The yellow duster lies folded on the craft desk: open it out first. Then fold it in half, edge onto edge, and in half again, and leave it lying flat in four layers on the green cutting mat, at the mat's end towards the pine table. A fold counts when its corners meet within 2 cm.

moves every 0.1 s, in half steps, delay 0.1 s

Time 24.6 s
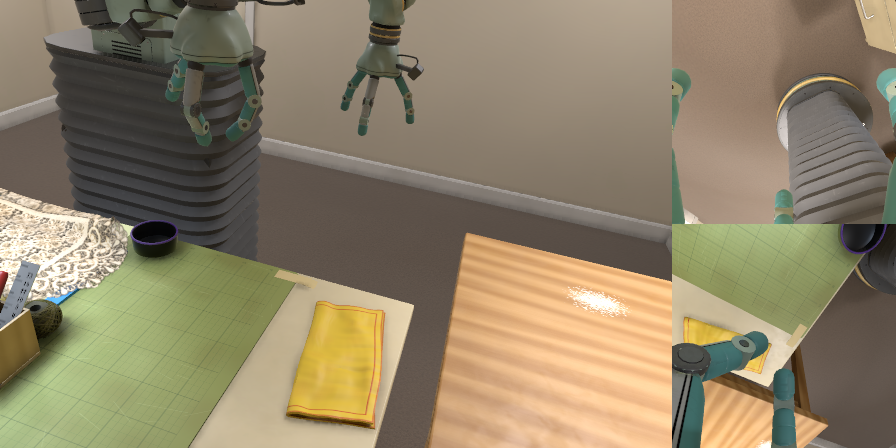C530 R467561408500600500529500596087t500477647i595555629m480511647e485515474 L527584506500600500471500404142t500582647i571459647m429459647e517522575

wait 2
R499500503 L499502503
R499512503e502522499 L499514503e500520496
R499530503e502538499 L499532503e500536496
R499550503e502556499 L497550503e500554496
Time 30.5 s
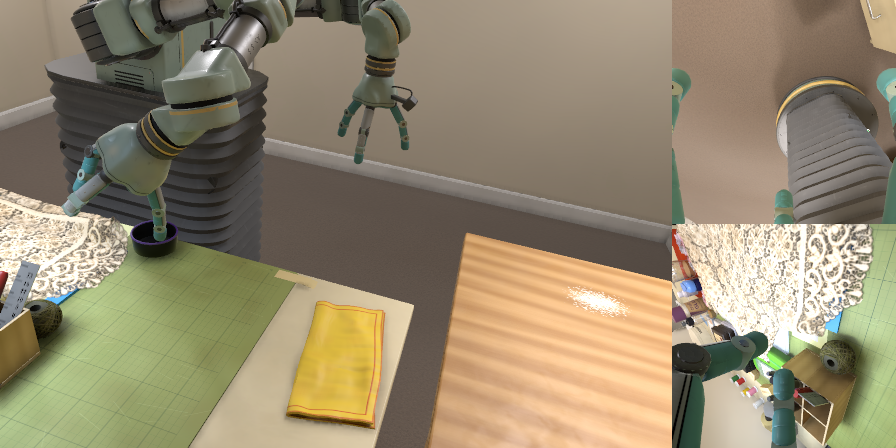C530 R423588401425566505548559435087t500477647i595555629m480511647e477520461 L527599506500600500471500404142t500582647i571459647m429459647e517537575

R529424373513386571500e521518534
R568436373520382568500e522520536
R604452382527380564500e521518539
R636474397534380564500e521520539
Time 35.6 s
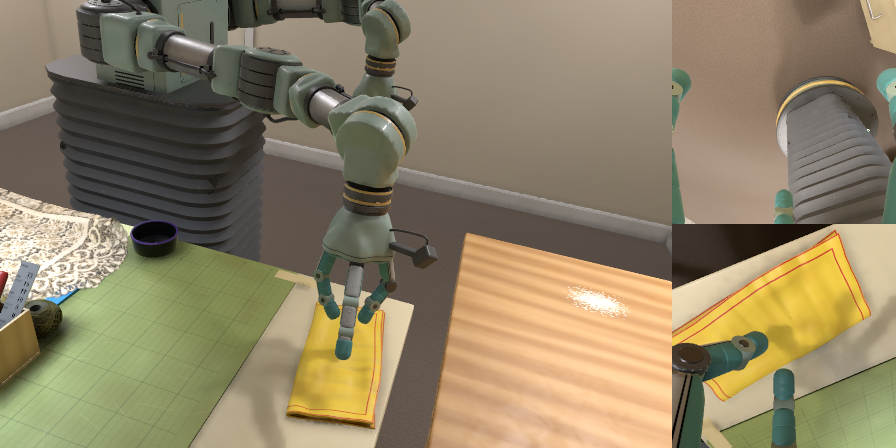C530 R516610380497598480408490461087t500477647i595555629m480511647e479555452 L527599506500600500471500404142t500582647i571459647m429459647e517538576

hold
hold
R498510505
R498522505
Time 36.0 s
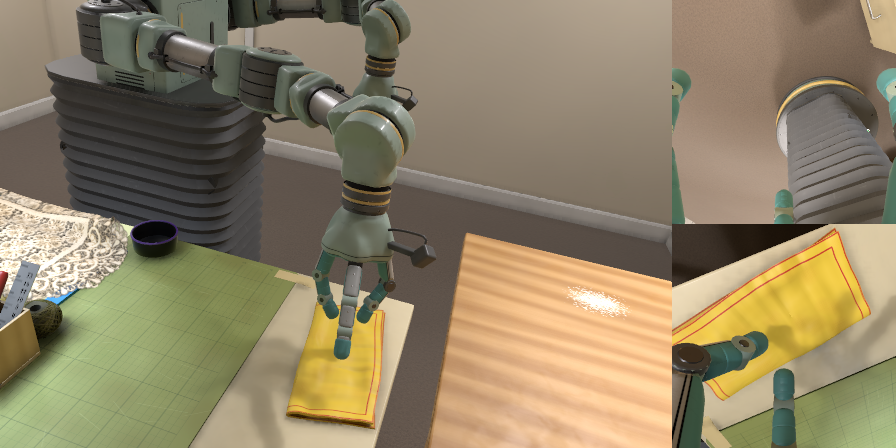C530 R516610380497598480408490461087t500477647i595555629m480511647e479555452 L527599506500600500471500404142t500582647i571459647m429459647e517538576

R499538507497498499500
R499544507
R499548507
R497548508
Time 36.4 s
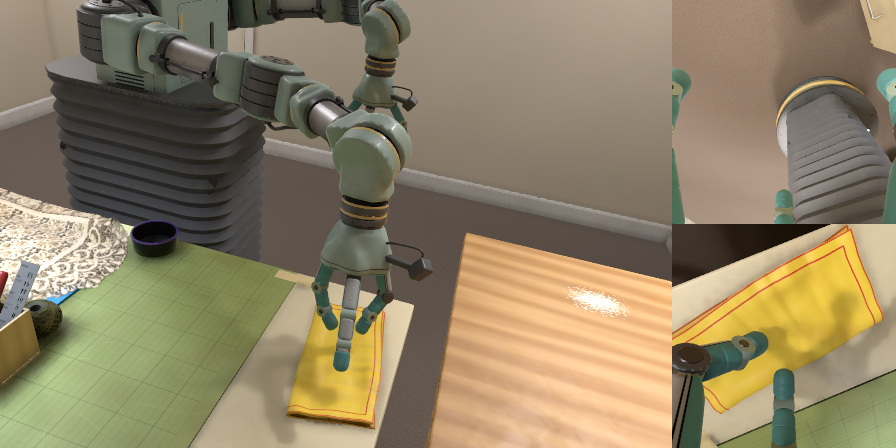C530 R517618381498598479409490460087t500477647i595555629m480511647e480560453 L527599506500600500471500404142t500582647i571459647m429459647e517538576

R497544508
R497538508
R499524507
R498510505
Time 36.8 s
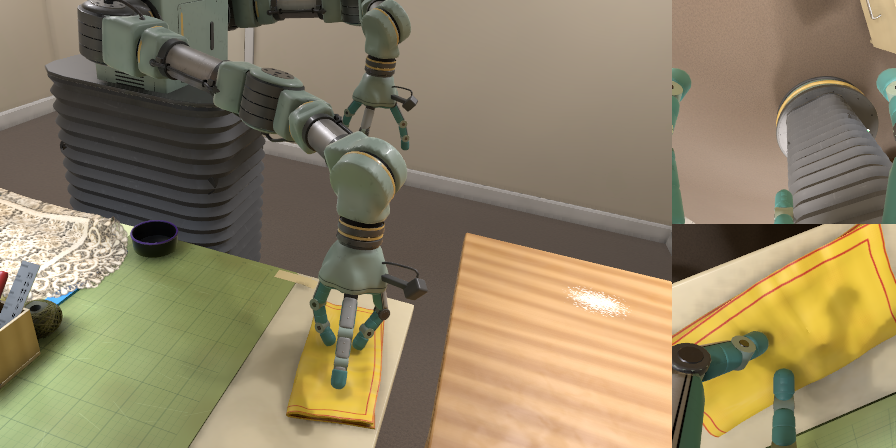C530 R517625381498598479409490460087t500477647i595555629m480511647e479564454 L527599506500600500471500404142t500582647i571459647m429459647e517538576

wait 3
R497498503
R497500503
R496502502
R496502502
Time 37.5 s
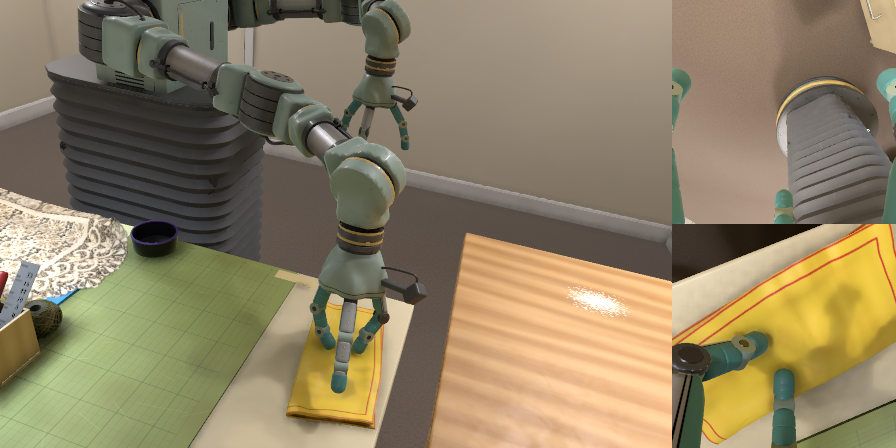C530 R517626381498598479409490460087t500477647i595555629m481511647e479564454 L527598506500600500471500404142t500582647i571459647m429459647e517538576

R496502502
hold
hold
hold
R497502503
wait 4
R486502502500504500500
R475502502500508500500
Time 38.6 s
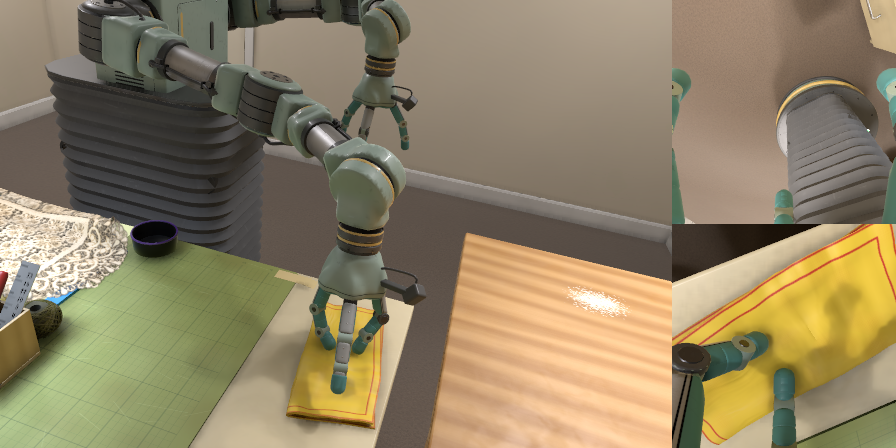C530 R517626381498598479409490460087t500478646i595555629m481511646e479565453 L527598506500600500471500404142t500582647i571459647m429459647e517538575

R458502503500514500500
R447502503500518500500
R440502502498520501500
R440502502498520501500
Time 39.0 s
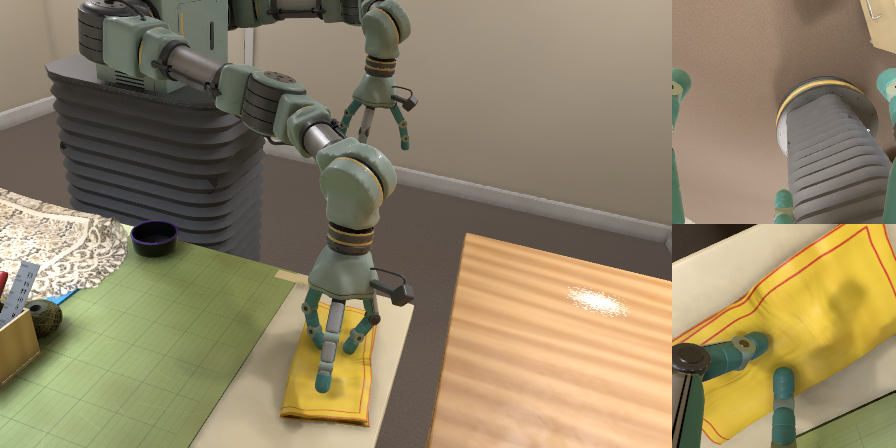C530 R512626381497598479407490466085t500478646i595555629m482510646e481565456 L527599506500600500471500404142t500582647i571459647m429459647e517538575

R446502501499518503500
R455502502501514502500
R470502502501510502500
R482502503
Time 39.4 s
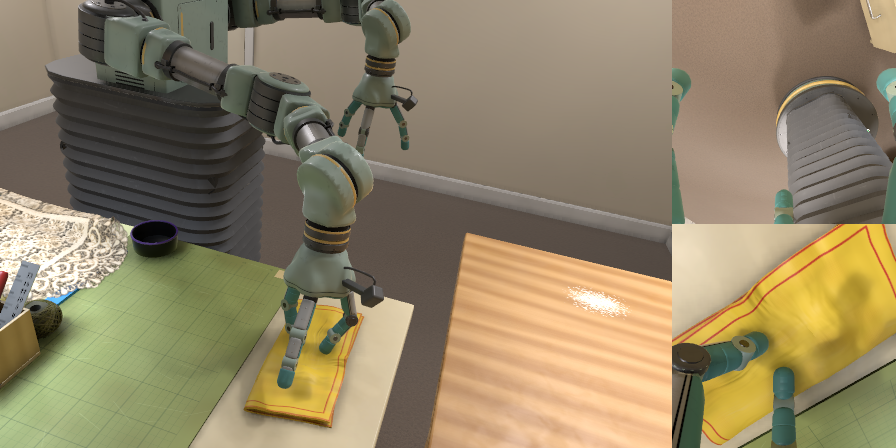C530 R504626381495598479404490475085t500478646i595555629m483510646e482567460 L527598506500600500471500404142t500582647i571459647m429459647e517538575

hold
hold
hold
R494486502
R496468502
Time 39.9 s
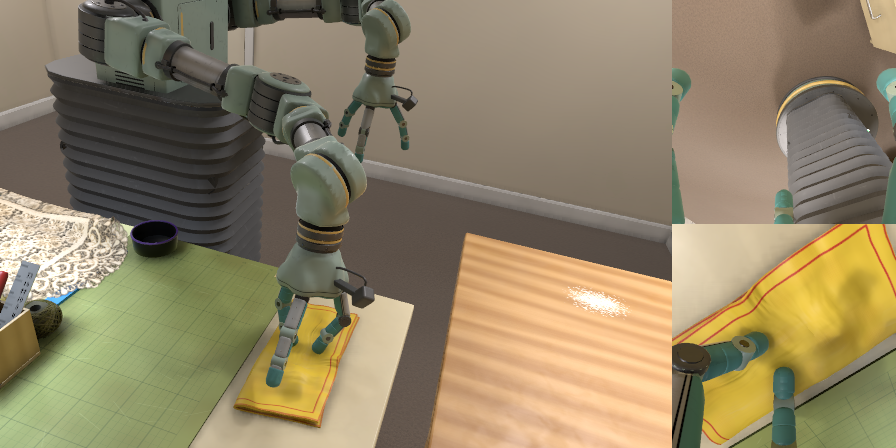C530 R502626381494598479403490478085t500478646i595555629m483510646e482567460 L527598506500600500471500404142t500582647i571459647m429459647e517538575

R505450491504500500500
R516438482508500499500
R523448473512500497500
R522468475512500497500
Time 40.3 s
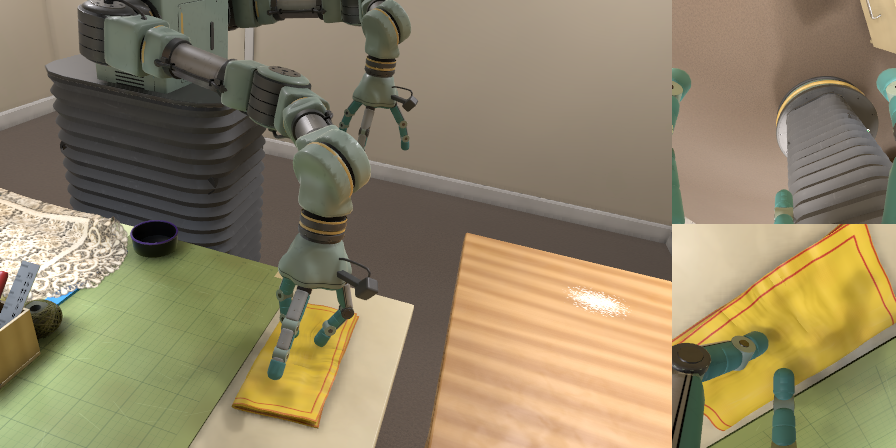C530 R503620380494598481403490478087t500477646i595555629m481511647e481562457 L527599506500600500471500404142t500582647i571459647m429459647e517538575

R513486484
hold
hold
hold
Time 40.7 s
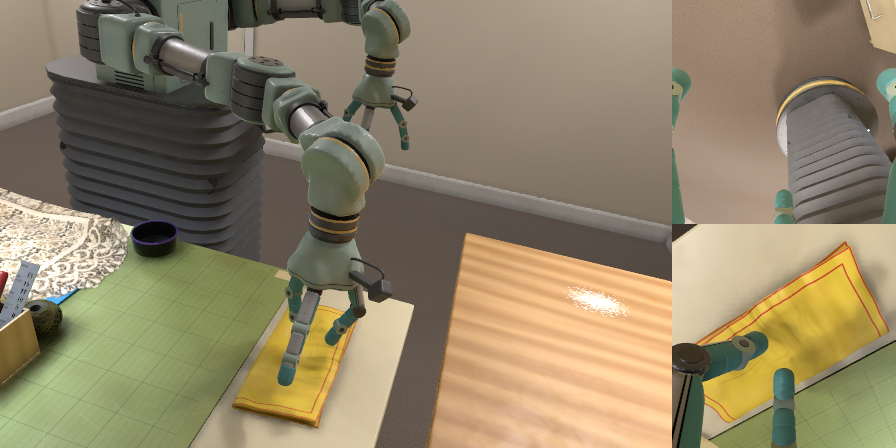C530 R506617376495599487403492477087t500477646i595555629m481511647e476557447 L527599506500600500471500404142t500582647i571459647m429459647e517538576

hold
R497496503
hold
R501494502500498500500
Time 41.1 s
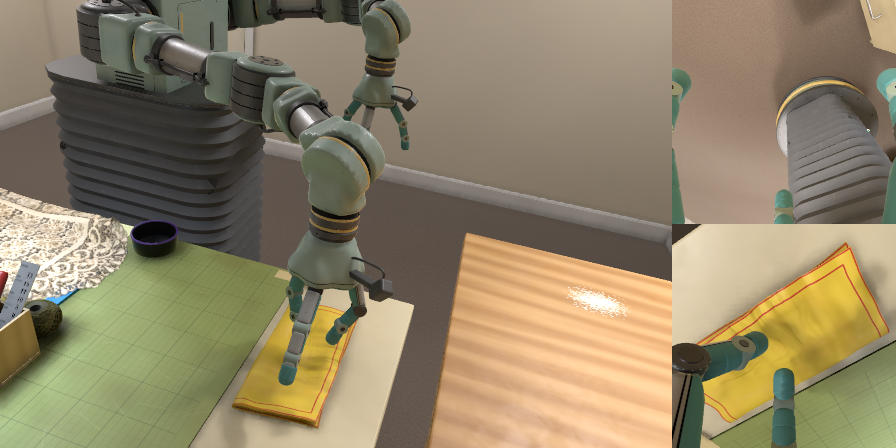C530 R506617376495599486403492477087t500477646i595555629m481511647e476557447 L527598506500600500471500404142t500582647i571459647m429459647e517538576

R503492503500496500500
R507490501499494498500
R505490502
hold
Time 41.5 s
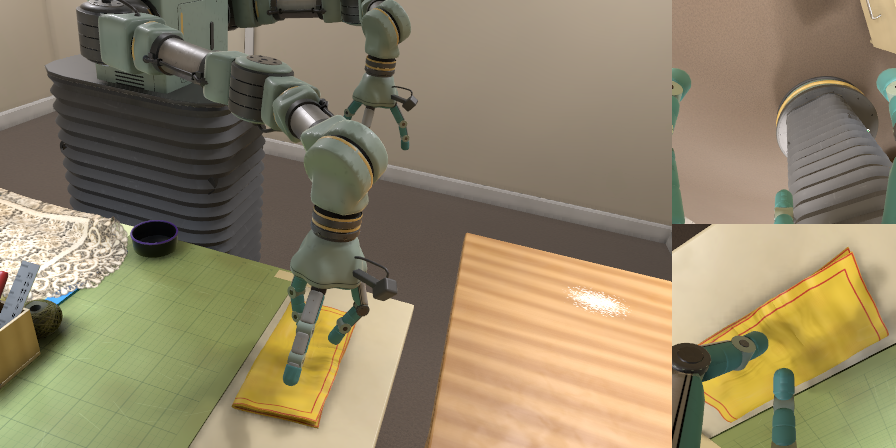C530 R507616376496599486403492475087t500477646i595555629m481511647e476557447 L527599506500600500471500404142t500582647i571459647m429459647e517538576

R499494503
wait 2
R497510503
R497526503500498500500
R497542503
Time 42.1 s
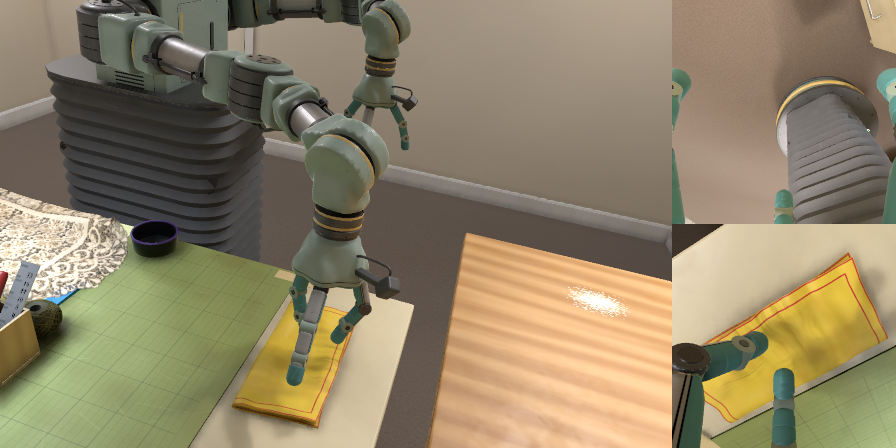C530 R508616376496599486404493474087t500477646i595555629m481511647e476557446 L527598506500600500471500404142t500582647i571459647m429459647e517538576

R498548505
R496548506
R498540505
R496526506
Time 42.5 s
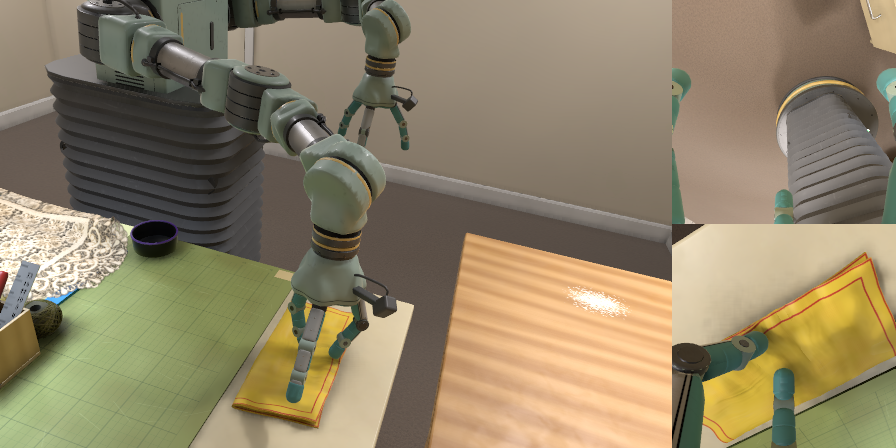C530 R508625376496599486404493474087t500477646i595555629m481511647e475563446 L527599506500600500471500404142t500582647i571459647m429459647e517538576

hold
R495508504
hold
hold
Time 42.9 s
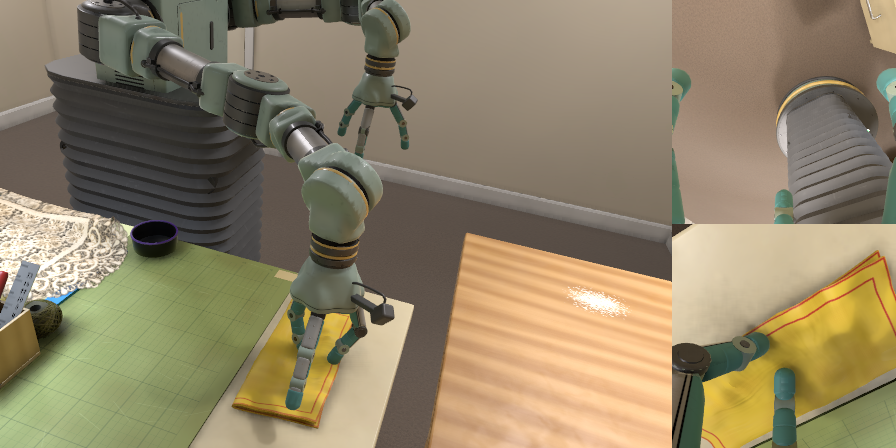C530 R508626376497599486404493474086t500478646i595555629m482511646e475563445 L527598506500600500471500404142t500582647i571459647m429459647e517538575

hold
R497508503
R497510503
hold
hold
R494510502
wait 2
Rt500508501m508494501
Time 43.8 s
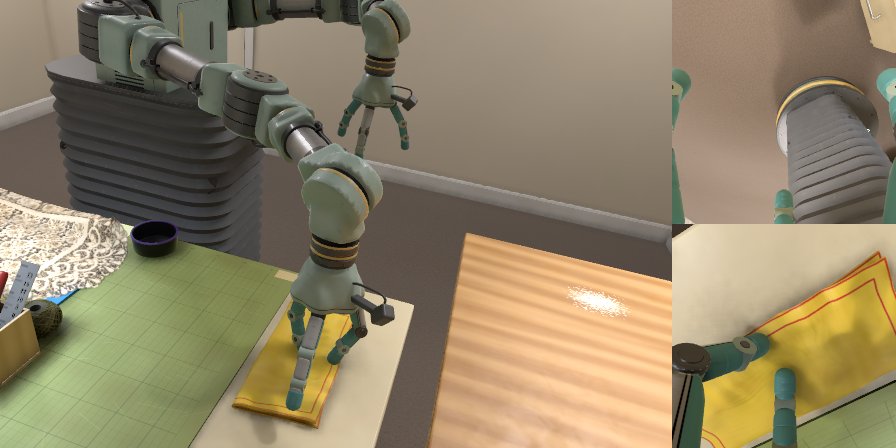C530 R508626376497599486404494474085t500479646i595555629m482511646e474563445 L527598506500600500471500404142t500582647i571459647m429459647e517538575

Rt500519496m514491495
R496510502501500502500t500520495m515490494
Rt500515495m513491493
R494504502
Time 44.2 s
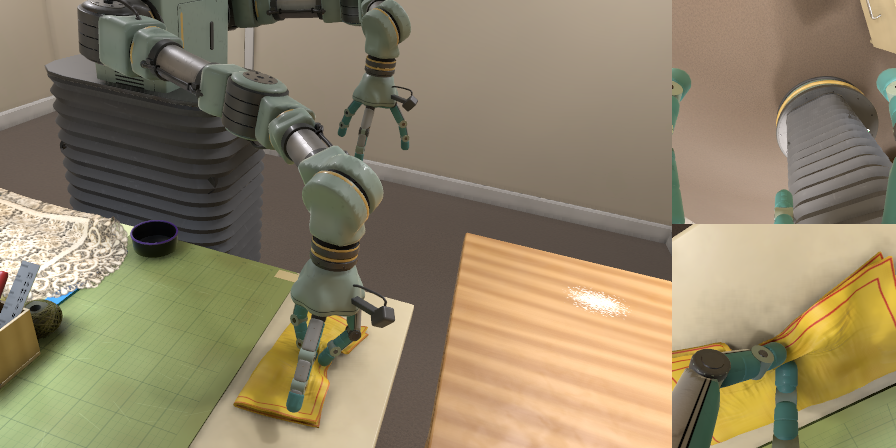C530 R508627376497599487404493473069t500494644i595555629m492508644e474563445 L527599506500600500471500404142t500582647i571459647m429459647e517538575

hold
hold
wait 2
R493490503499500498500
R486482504498502494500
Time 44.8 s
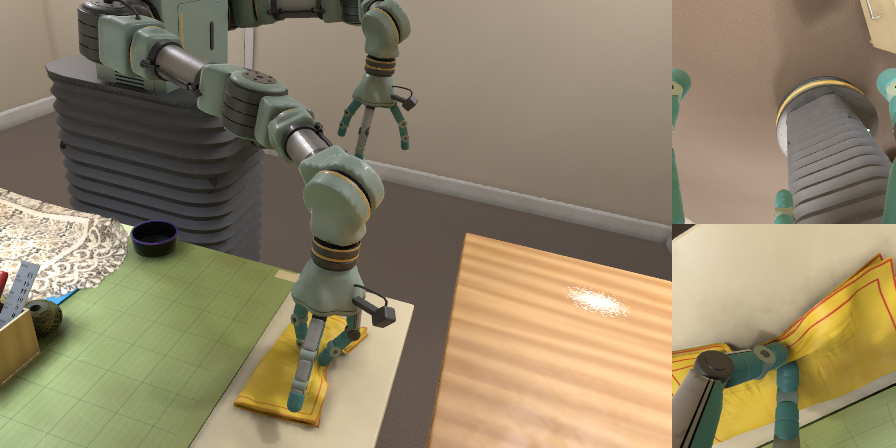C530 R508626376497599487404493473068t500495644i595555629m492508645e474563445 L527598506500600500471500404142t500582647i571459647m429459647e517538575

R482472503497502493500
R483466505497502493500
R487470505498500494500
hold
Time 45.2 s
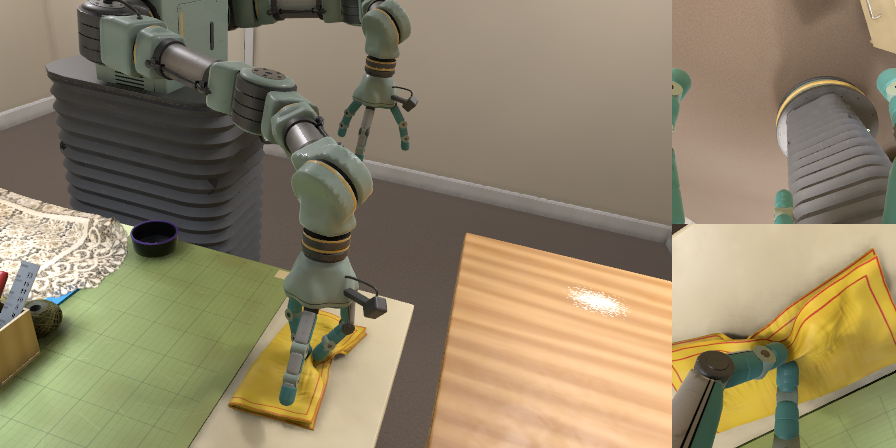C530 R506623376500599486403497474068t500494645i595555629m492508645e477562449 L527599506500600500471500404142t500582647i571459647m429459647e517538575

hold
hold
hold
hold
R496494506498500494500
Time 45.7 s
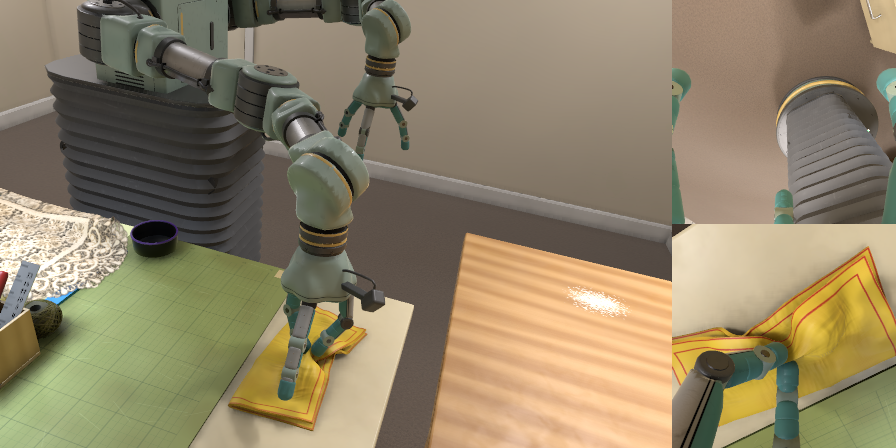C530 R506622376501599485403497474068t500494645i595555629m492508645e478561450 L527598506500600500471500404142t500582647i571459647m429459647e517538576

R492492506497500488500
R484488509494500476500
R478484509492500466500
R474480511489500459500
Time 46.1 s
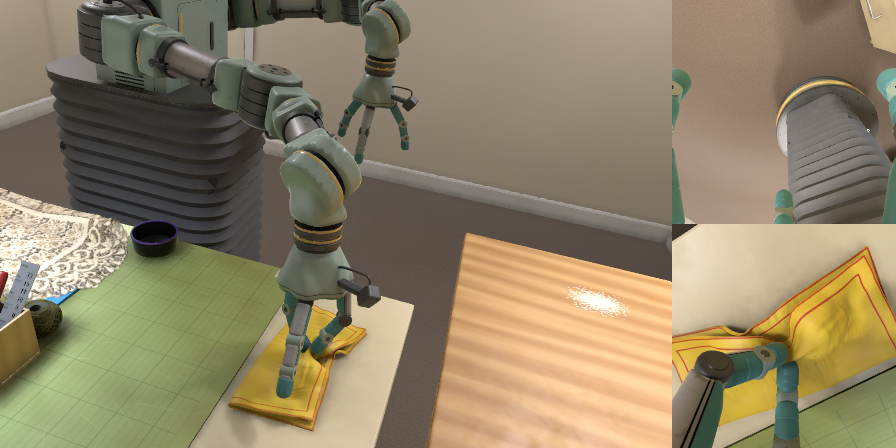C530 R505622376506599484403502474068t500494645i595555629m492508645e479562453 L527599506500600500471500404142t500582647i571459647m429459647e517538576

R471478512488500455500
R466480512487500453500
R462482514487500453500
R460486513489500453500
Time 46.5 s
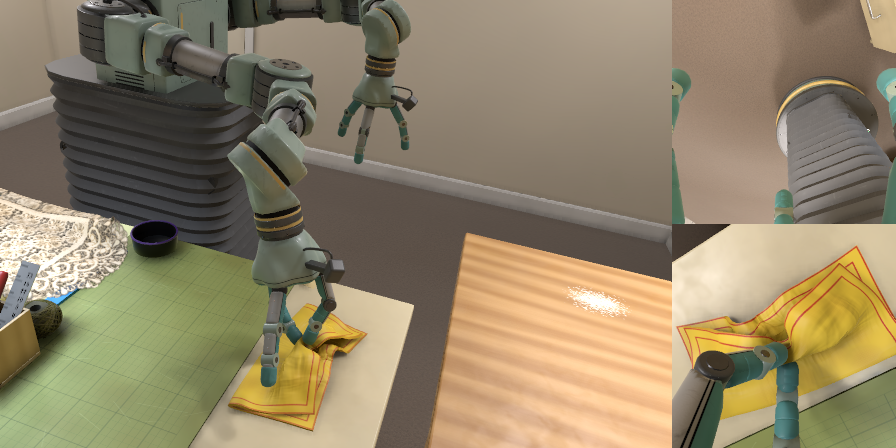C530 R502619378529593478407523473068t500494645i595555629m492508645e483561461 L527598506500600500471500404142t500582647i571459647m429459647e517538576

R458488513489500453500
R458492513489500453500
R455494512487502453500
R448494516487502453500
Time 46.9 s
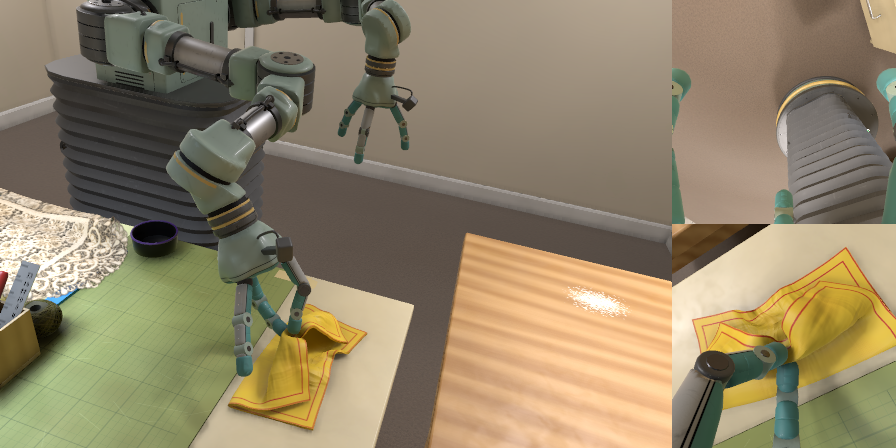C530 R496617379553580472416545471068t500494645i595555629m492508645e484558462 L527598506500600500471500404142t500582647i571459647m429459647e517538575

R440496517489500453500
R434498519489500455500
R430502519489500459500
R422504522490500467500
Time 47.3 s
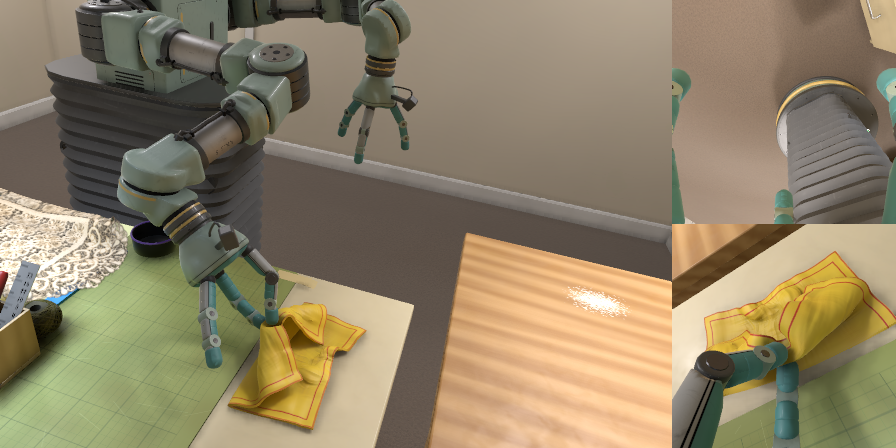C530 R488616382571562467430563468068t500494645i595555630m492508645e481554456 L527599506500600500471500404142t500582647i571459647m429459647e517538575

R415506525492500475500
R408508528496500486500e453490429
R408510528499498498500e458498442
R420510525503496512500e475510467
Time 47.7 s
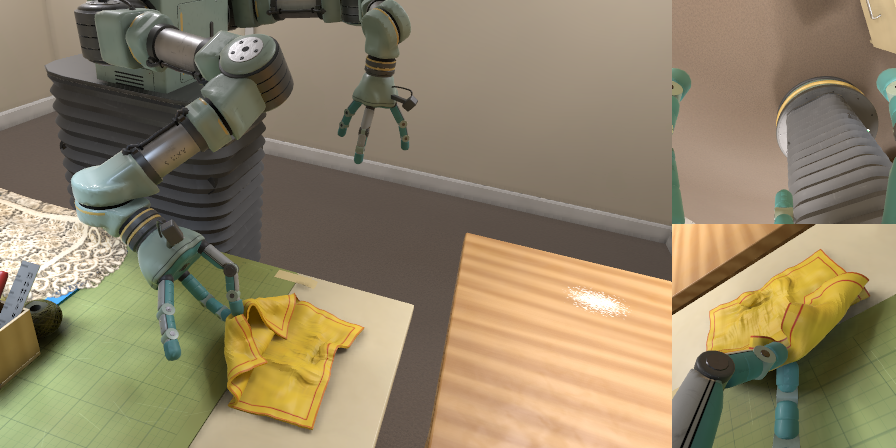C530 R475617385580548464440572465068t500494645i595555629m492508645e474550443 L527599506500600500471500404142t500582647i571459647m429459647e517538576

R433512522506494524500e498522494
R449512519509494531500
R459512517509492535500
R471510514509494531500
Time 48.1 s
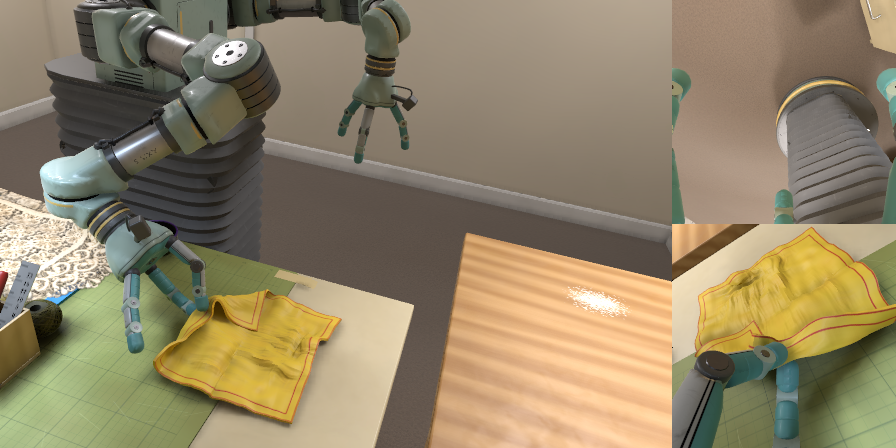C530 R464620388576556467435567465068t500494645i595555629m492508645e471552439 L527598506500600500471500404142t500582647i571459647m429459647e517538576

R478506509506494524500
R488502507504498514500
R493500503
hold
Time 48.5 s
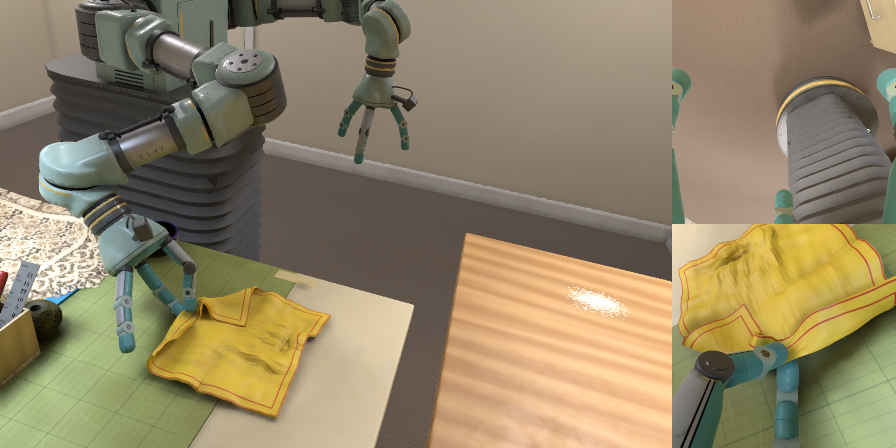C530 R459622390568568472427558465068t500494645i595555629m492508645e473556443 L527599506500600500471500404142t500582647i571459647m429459647e517538576

hold
R499496503
hold
hold
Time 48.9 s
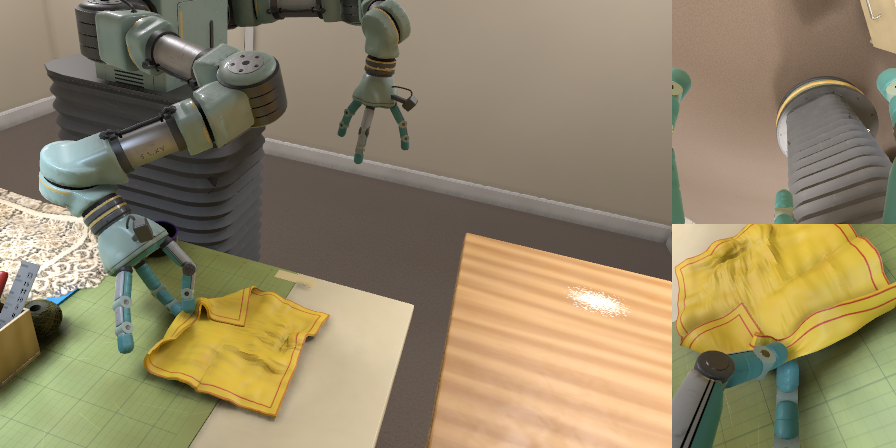C530 R459622390567569472426558465068t500494645i595555629m492508645e474556443 L527599506500600500471500404142t500582647i571459647m429459647e517538575

hold
R501496502
hold
hold
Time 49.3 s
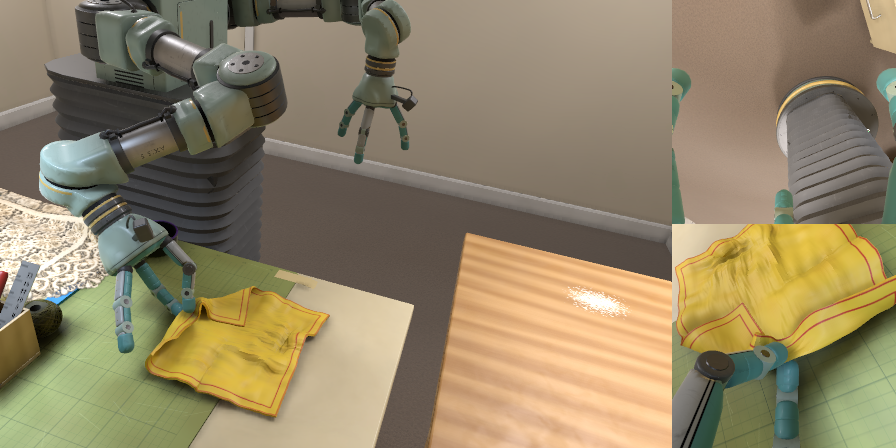C530 R459622390567569472426558465068t500494645i595555629m492508645e474556443 L527599506500600500471500404142t500582647i571459647m429459647e517538576

hold
hold
Rt500495501m498498502
Rt500485501
Rt500483501
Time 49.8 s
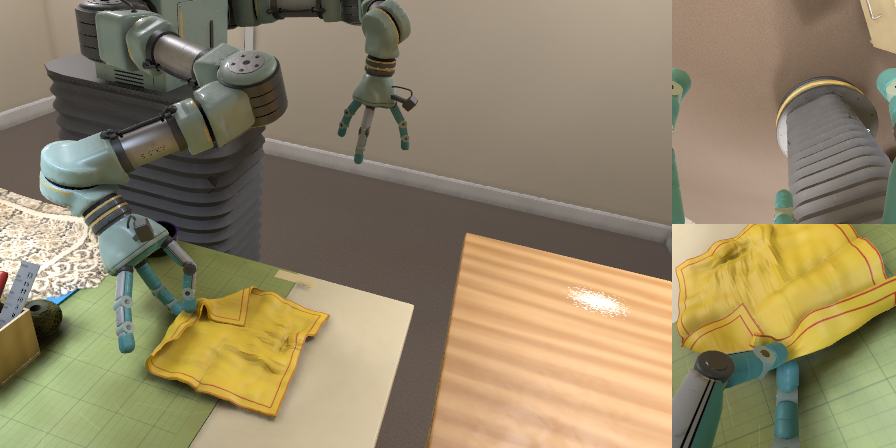C530 R459622390567569472426558465069t500493645i595555629m492508645e474556443 L527599506500600500471500404142t500582647i571459647m429459647e517538576

Rt500481502
Rt500478502
Rt500477501
Rt500480499
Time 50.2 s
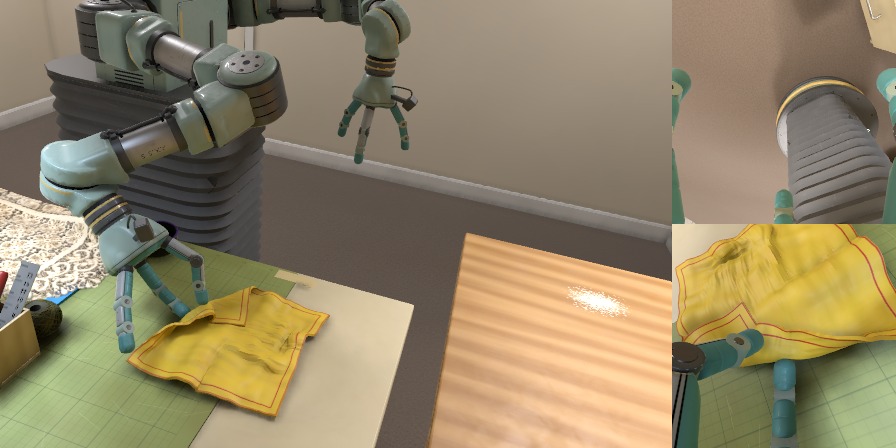C530 R459622390567569472426558465085t500470647i595555629m490506647e474556443 L527599506500600500471500404142t500582647i571459647m429459647e517538576

Rt500488499
hold
hold
hold
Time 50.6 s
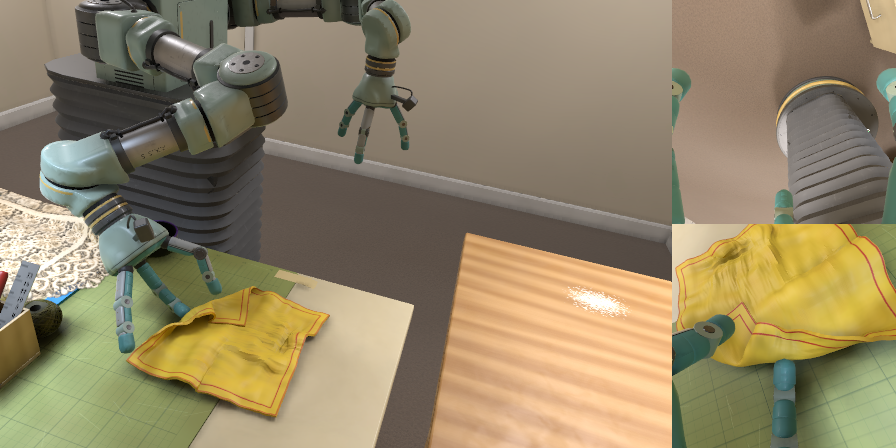C530 R459622390567569472426558465098t500450647i595555629m490506647e474556443 L527599506500600500471500404142t500582647i571459647m429459647e517538576

R483492505499500503500
R467486510500500506500
R450474515501498513500
R444462517504498520500
R452448514505498528500
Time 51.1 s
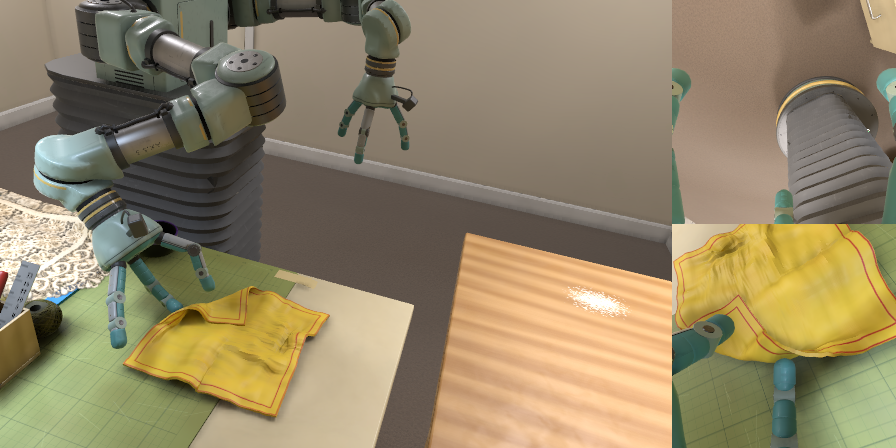C530 R456621391565571472425556465099t500450647i595555629m490506647e473555442 L527599506500600500471500404142t500582647i571459647m429459647e517538576

R466436512509500535500e527502538
R482430508508500540500e534504551
R490428507508502540500e536508554
R495440504506500534500e527504543
